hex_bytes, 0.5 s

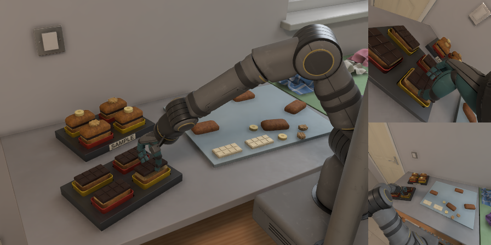R -85 621 837, 0 100 0, -71 0 71, 39, tips 13 13 104, 18 64 105, 4 65 105. Base. Camera 693, 0 51 86, 100 -1 0

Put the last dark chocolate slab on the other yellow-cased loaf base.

7FF7FD85580080080073880079B80980284A80B7FF84580D800800800
